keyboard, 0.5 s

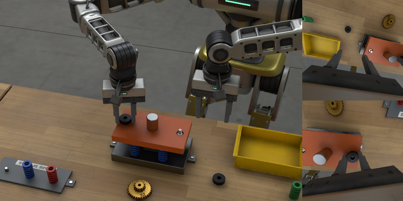R -77 854 946, 0 100 0, -100 0 -6, 33. L 154 788 884, 0 100 0, -97 0 26, 62. Base. Camera 972, 0 64 77, 100 1 0

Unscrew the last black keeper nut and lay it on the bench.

R> q14 x10
